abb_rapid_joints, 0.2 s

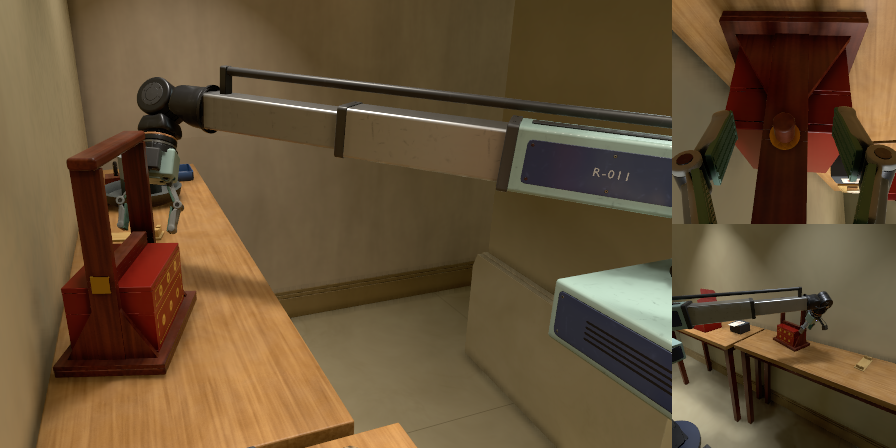R joints -48 94 228 228 30 -102 -112, 560 728 140, -46 23 -86, -30 -95 -9, 69. Torso joints 579. Camera -361 736 440, 88 -34 -32, -36 -93 1
MoveAbsJ [-47.8,94.2,228.3,228.3,30.1,-101.6,-111.6], vmax, fine, tool0;
g_MoveTo 69.5;
Set_torso [579.0];

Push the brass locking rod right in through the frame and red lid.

MoveAbsJ [-46.2,95.5,234.4,234.4,30.1,-103.6,-112.3], vmax, fine, tool0;
g_MoveTo 96.0;
